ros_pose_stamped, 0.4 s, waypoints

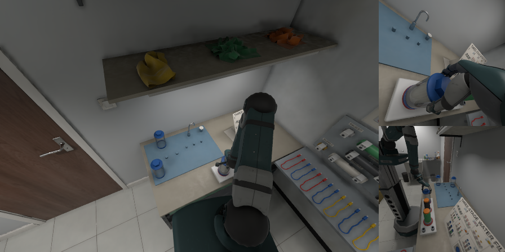R 435 -171 183, -3 -11 -99, 95 -30 0, 76, tips 15 0 124, 24 92 125, 6 92 125. Base. Head -10 49. Camera 17 160 1077, 65 -11 -75, -17 -98 0
pose: {position: {x: 0.4347, y: -0.1706, z: 0.1832}, orientation: {x: 0.804, y: 0.592, z: -0.045, w: 0.033}}
gripper: {position: 0.0765}
thumb: {thumb_x: 0.0149, thumb_y: 0.0003, thumb_z: 0.1241}
index: {index_x: 0.0240, index_y: 0.0916, index_z: 0.1255}
middle: {middle_x: 0.0064, middle_y: 0.0919, middle_z: 0.1253}
base: {forward: 0.0000, left: 0.0000, turn_left: 0.000}
head: {pan: -0.175, tilt: 0.854}

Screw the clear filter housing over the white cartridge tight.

pose: {position: {x: 0.4343, y: -0.1725, z: 0.1832}, orientation: {x: 0.864, y: 0.503, z: 0.014, w: -0.008}}
gripper: {position: 0.0568}
thumb: {thumb_x: 0.0189, thumb_y: 0.0413, thumb_z: 0.1194}
index: {index_x: 0.0220, index_y: 0.0712, index_z: 0.1245}
middle: {middle_x: 0.0058, middle_y: 0.0702, middle_z: 0.1220}
base: {forward: 0.0002, left: 0.0000, turn_left: 0.000}
